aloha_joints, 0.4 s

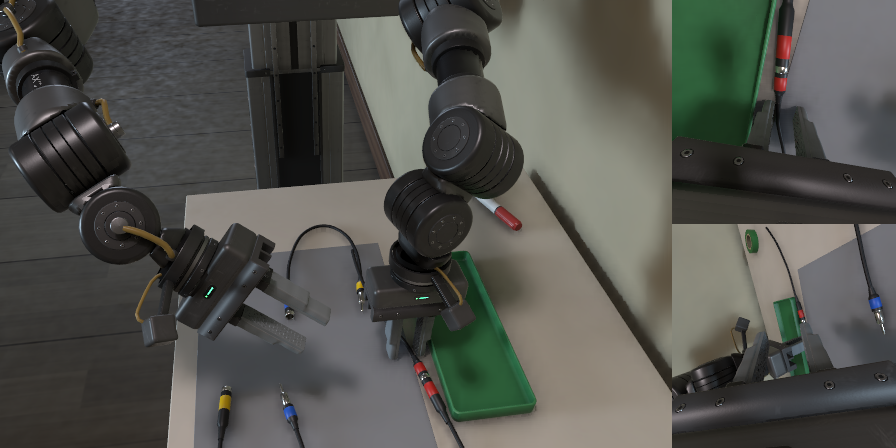R joints 76 16 -74 44 -49 25 127, 741 -56 143, 25 80 -54, 0 -56 -83, 38. L joints 84 -18 135 22 60 37 -105, 677 73 15, 3 -5 -100, 5 -100 5, 24. Torso joints 775. Camera 1175 -84 634, -77 11 -63, 14 99 0
[1.465, -0.316, 2.364, 0.383, 1.051, 0.638, -1.830, 0.22, 1.332, 0.283, -1.296, 0.774, -0.861, 0.431, 2.212, 0.35, 0.775]

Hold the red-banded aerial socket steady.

[1.451, -0.307, 2.356, 0.326, 1.074, 0.631, -1.762, 0.21, 1.332, 0.285, -1.294, 0.777, -0.862, 0.430, 2.213, 0.35, 0.774]
